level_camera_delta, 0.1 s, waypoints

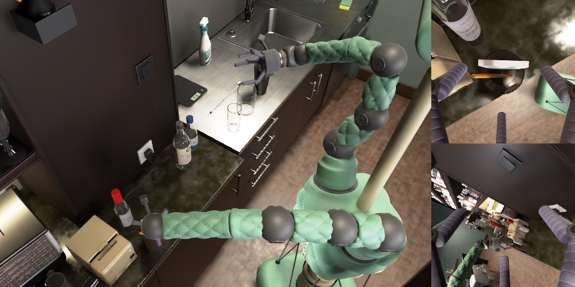R 80 874 1086, -97 7 -25, -19 44 88, 102. L -224 1208 633, -19 87 46, 63 -25 73, 102. Camera 1367, 0 77 64, 100 0 0

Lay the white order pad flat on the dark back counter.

R500500500500500500500 L497514507500499501500
